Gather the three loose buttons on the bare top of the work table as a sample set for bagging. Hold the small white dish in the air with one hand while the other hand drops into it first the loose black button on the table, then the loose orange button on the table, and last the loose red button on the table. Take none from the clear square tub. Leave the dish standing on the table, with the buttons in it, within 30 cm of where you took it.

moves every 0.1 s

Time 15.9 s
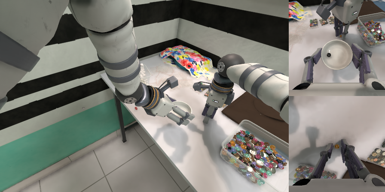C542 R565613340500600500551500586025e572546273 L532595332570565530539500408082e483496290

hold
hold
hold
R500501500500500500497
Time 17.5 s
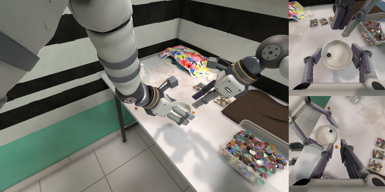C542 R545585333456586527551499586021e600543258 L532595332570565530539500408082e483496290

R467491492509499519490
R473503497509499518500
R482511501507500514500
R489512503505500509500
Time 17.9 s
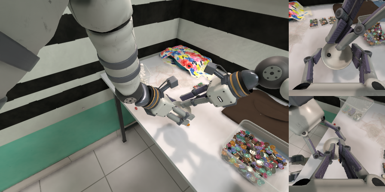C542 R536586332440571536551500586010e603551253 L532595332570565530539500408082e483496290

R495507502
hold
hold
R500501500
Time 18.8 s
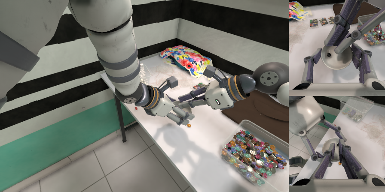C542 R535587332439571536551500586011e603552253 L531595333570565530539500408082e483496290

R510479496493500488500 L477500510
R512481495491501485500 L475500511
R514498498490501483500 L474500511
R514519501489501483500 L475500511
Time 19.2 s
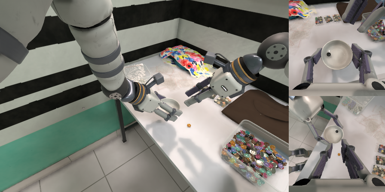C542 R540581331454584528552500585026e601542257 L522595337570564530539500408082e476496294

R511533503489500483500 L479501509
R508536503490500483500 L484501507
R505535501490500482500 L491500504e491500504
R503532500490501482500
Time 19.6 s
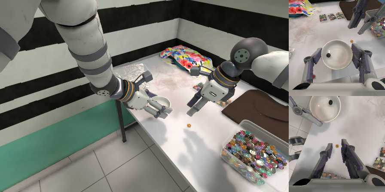C542 R544595332475596514552501585026e591541265 L515596340570565530539500408082e472496297

R502526500490501483500
R502521500491501484500
R502516499494500487500
R501512499496500492500
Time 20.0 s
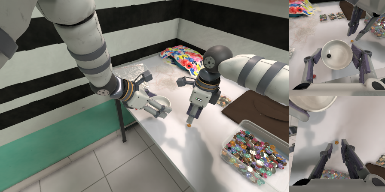C542 R545604331497600502553500585026e579541271 L515595340570565530539500408082e471496297

R501506500498500496500
R500502500
hold
hold
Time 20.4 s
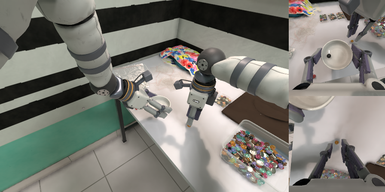C542 R545605331500600500553500585026e576541272 L515595340570565530539500408082e471496297

hold
R500508500
R500515500
R500517499
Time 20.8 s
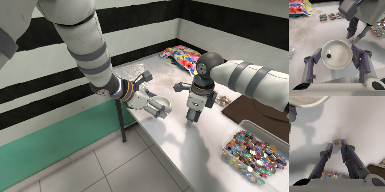C542 R545609331500600500553500585026e576543272 L515595340570565530539500408082e471496297

R499514500
R499511500
R500509500
R500505499
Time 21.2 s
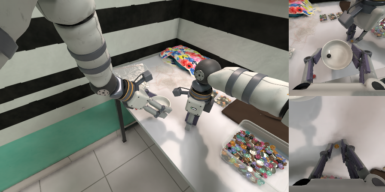C542 R545613331500600500553500585026e575545272 L515595340570565530539500408082e471496297

R500502500
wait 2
R500502500500500500490
R500502500500500500490
R500502500500500500490
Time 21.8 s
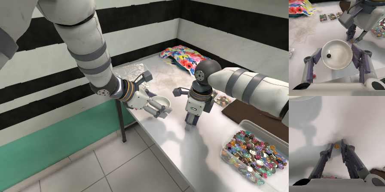C542 R545613331500600500553500585026e576545272 L515595340570565530539500408082e471496297

hold
R500501500500500500494
hold
R500501500500500500493
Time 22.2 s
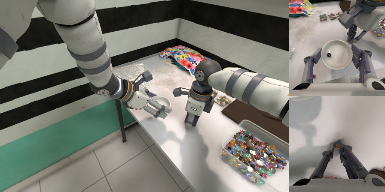C542 R545613331500600500553500585016e576545272 L515595340570565530539500408082e471496297

hold
hold
R500501500500500500497
hold
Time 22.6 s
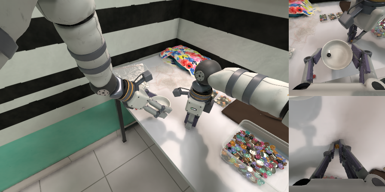C542 R545614331500600500553500585011e576545272 L515595340570565530539500408082e471496297

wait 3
R500501500500500500497
R500501500500500500507
hold
hold
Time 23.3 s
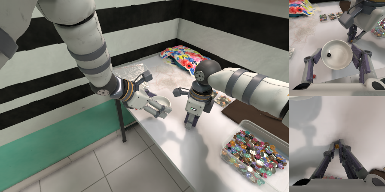C542 R545614331500600500553500585012e576545272 L515595340570565530539500408082e471496297

R498492500502500503500
R497483501504500507500
R495472502507500512500
R491468503509500515500
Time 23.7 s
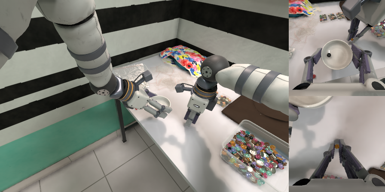C542 R544609331494600504553500585012e581543270 L515595340570565530539500408082e471496297

R485463505510499517500
R479461506510499517500
R472461507510499518500e512500493
R468464508510500518500e506504496
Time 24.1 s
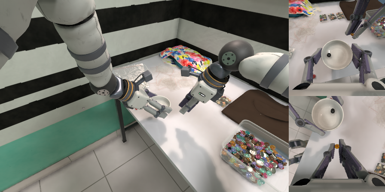C542 R536592334469593519552499585012e590541266 L515595340570565530539500408082e471496297

R466470510510500518500
R466478511510499517500
R469493510510499517500
R475504509510499517500
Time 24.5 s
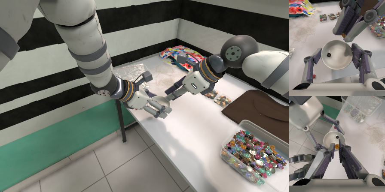C542 R523583338448580531551500586012e590545265 L515596340570565530539500408082e471496297

R484512507508500513500
R491514505505500508500
R496509502503500504500
hold
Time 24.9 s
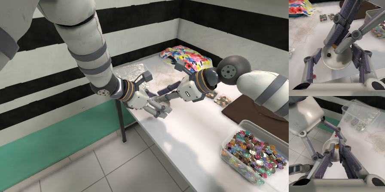C542 R518588340438570537551500586012e591553263 L515596340570565530539500408082e471496297

hold
R500501500
hold
R500501500499500500514
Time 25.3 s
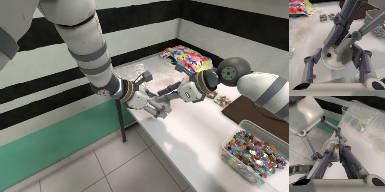C542 R518588340438569537551500586012e591553263 L515596340570565530539500408082e471496297

R500500500
hold
hold
hold
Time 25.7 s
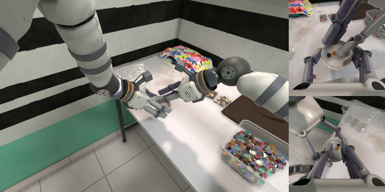C542 R518588340438570537551500586026e591553263 L515596340570565530539500408082e471496297

hold
hold
hold
R502490500503498498500 L492500499500498500500
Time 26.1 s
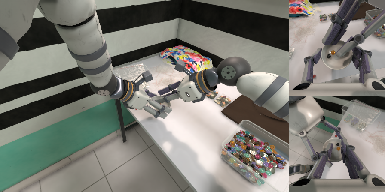C542 R518588340438570537551500586026e591553263 L515596340570565530539500408082e471496297

R502483503505495495500 L483500498500495500500e502497497
R495490514508491492500 L475499497500493500500e506497495
R485505525510488490500 L470500496500491500500e504497496
R476520531511487489500 L465500496500490500500e504497496
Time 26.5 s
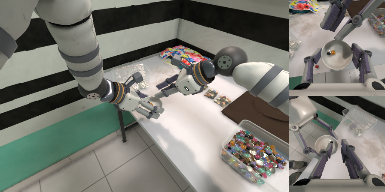C542 R516585345441572537541487591026e585550267 L506596339567565536547500412082e472495295

R472527530512487488500 L461500496500489500500e503499498
R469532520512487488500 L458501495500488500500e507503499
R470531510513488488500 L457500495500487500500e502502501
R473530499512488488500 L458501494500488500500e498504504
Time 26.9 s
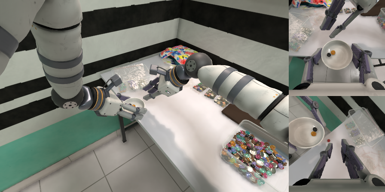C542 R504596354446575537520468593026e568552273 L489595337561565547561500421082e474495295

R478524494512488489500 L462500495500489500500e500505504
R483518492509491492500 L467501496500490500500e499506505
R488513493505494495500 L472501497500492501500e495505505
R494507495502497498500 L477500497500493500500e499505504
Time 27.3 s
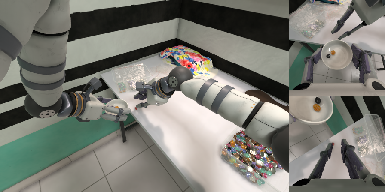C542 R497604351450577540503455589026e564555273 L475595335554564555572500430082e472497297

R498503498 L482501498500495500500e506506503
L490500499500497500500e507505501
hold
hold
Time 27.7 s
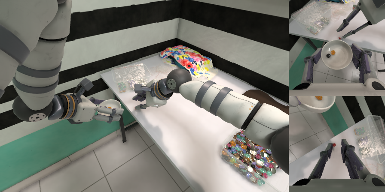C542 R496605350449577540502455589026e564555273 L470595334551564557575500434082e474499297

hold
hold
R493503504500500500474
R485505508
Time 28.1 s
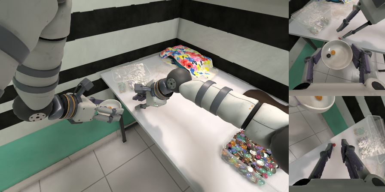C542 R496605351449577540502455589026e563555273 L470595334551564557575500434082e474499297

R478508511
R479510512
R485513508
R494515503
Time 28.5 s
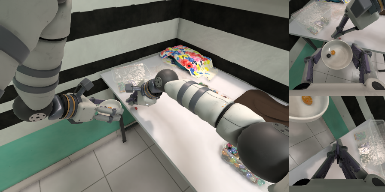C542 R488609355449577539501455589000e550556274 L471595334551564557575500434082e474499297

R504511497
R511504493
R516500489
R520500485
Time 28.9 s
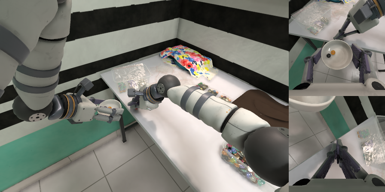C542 R491612353450576540502454589000e556558273 L470595334551564557575500434082e474499297

R524500481 L500500499
R527500478
R528500477
R528500478
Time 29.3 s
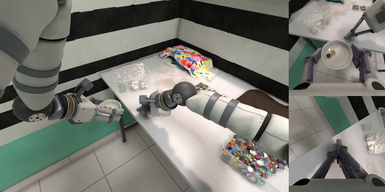C542 R501612344450576541502454589000e573558270 L470595334551564557575500434082e473499298

R527500479
R525500480
R521500483
R516500487499500499500
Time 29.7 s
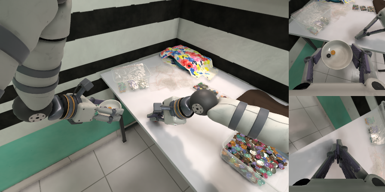C542 R511612336450576541502454589000e586558264 L470595334551564557575500434082e473499298

R510498493497502498500
R505495497494506497500
R502492499491510495500
R501492499489512493500e486487511
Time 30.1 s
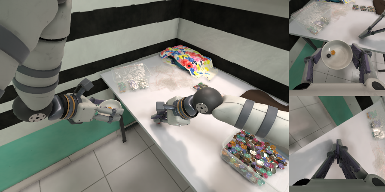C542 R514610334456581539507460592000e587555264 L470595334551564557575500434082e474499297

R502491499487514492500e483486512
R504491499487515492500
R506492498487515492500
R507494498487514492500
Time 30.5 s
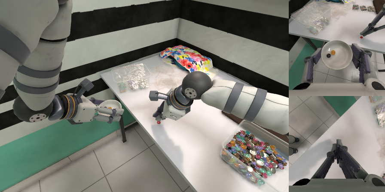C542 R516607334472591530523475594000e580549269 L471595334551564557575500434082e474499298

R507496497487514492500
R507498497487514492500
R507498497488514492500
R507500497487514492500
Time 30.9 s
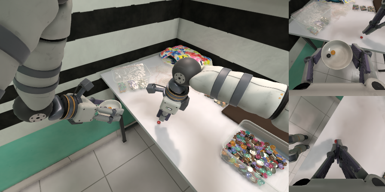C542 R519605333487598517539489591000e572545273 L470595334551564557575500434082e474499298

R506500497487515492500
R504500497488514493500
R503499498491510494500
R502500499495506496500
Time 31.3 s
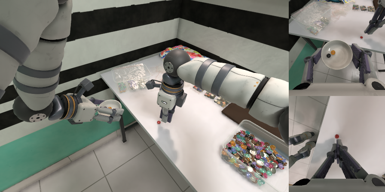C542 R521605331498600502555499584000e561543276 L471595334551564557575500434082e474499298

R501500500498503498500
R501500500
hold
hold
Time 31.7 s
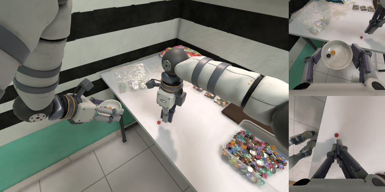C542 R521605331500600500557500582000e560543276 L470595334551564557575500434082e474499298

R495502503500500500526
R491504506
R488507507
R489508507
